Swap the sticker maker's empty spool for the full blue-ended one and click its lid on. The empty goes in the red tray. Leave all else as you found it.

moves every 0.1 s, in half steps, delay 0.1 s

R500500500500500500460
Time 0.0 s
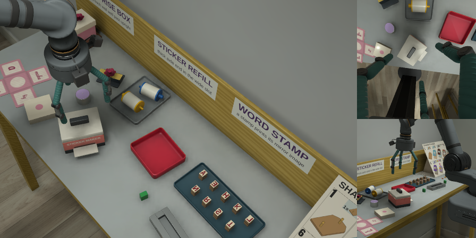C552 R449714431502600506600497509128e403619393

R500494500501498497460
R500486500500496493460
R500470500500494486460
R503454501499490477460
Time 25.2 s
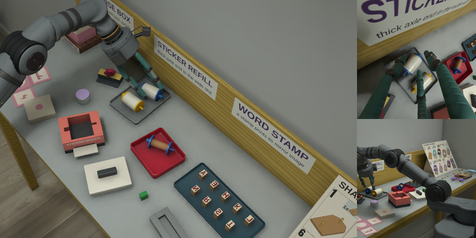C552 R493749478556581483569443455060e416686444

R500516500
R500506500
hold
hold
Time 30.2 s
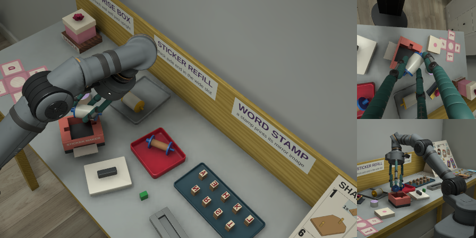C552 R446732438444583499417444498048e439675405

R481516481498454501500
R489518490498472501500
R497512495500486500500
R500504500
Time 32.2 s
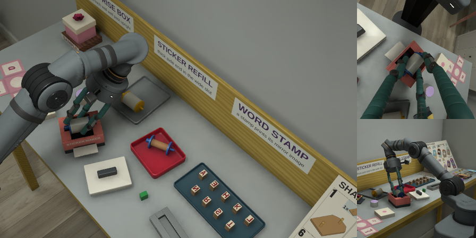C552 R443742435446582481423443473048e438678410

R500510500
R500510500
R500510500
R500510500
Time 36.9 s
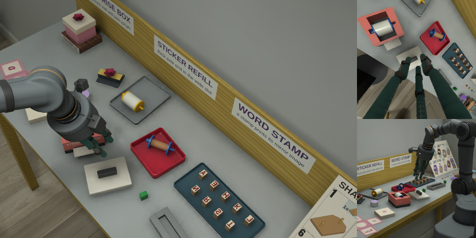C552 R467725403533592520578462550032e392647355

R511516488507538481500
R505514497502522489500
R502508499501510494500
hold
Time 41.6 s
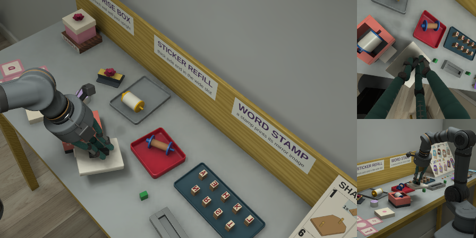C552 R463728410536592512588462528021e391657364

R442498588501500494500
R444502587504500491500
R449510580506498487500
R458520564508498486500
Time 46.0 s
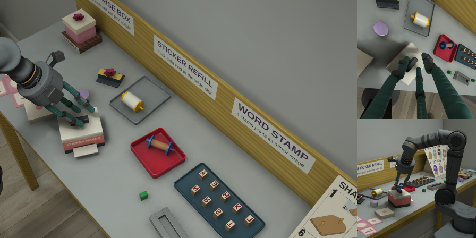C552 R446730436547587516582450527052e385658371

R488438496498500501540e501502490
R491450496500500500540
R492466498500500500540
R494484499500502500540
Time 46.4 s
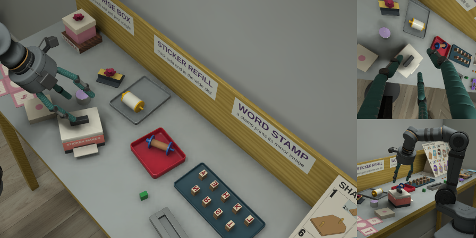C552 R444718435547587516583451527087e385658370

R500496500500502500536
hold
hold
hold
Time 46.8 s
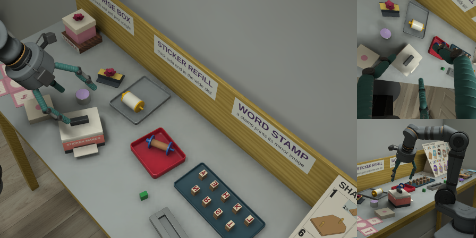C552 R444716435547587515583451527123e385658370

hold
hold
hold
hold
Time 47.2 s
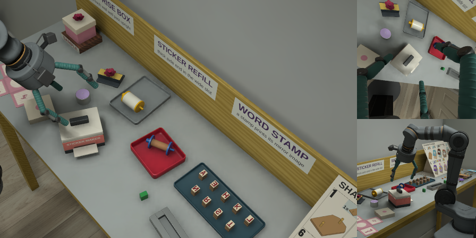C552 R444716435547587515583451527128e385658370

hold
hold
hold
hold
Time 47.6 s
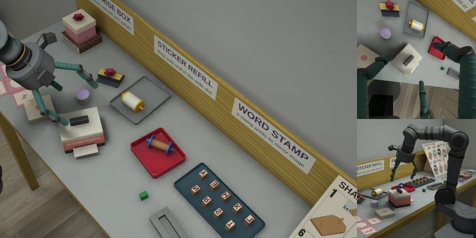C552 R444716435547587515583451527128e385658370

hold
hold
hold
hold
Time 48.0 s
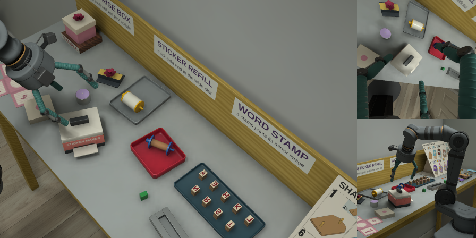C552 R444716435547587515583451527128e385658370

done
